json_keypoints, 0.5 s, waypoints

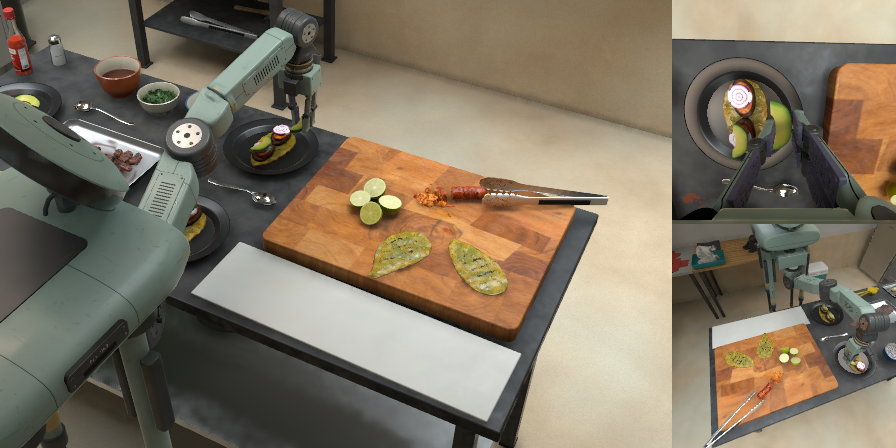R 911 41 107, 6 1 -100, 3 -100 0, 20. Base. Camera -512 -810 1228, 67 36 -66, 48 -88 1
{"arm": {"points": [903.4, 40.3, 226.4, 910.5, 61.1, 106.7, 911.8, 20.9, 106.5]}, "base": [0.0, 0.0, 0.000]}

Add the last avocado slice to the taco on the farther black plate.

{"arm": {"points": [915.3, 102.4, 198.4, 931.9, 124.6, 80.0, 931.7, 84.7, 79.2]}}
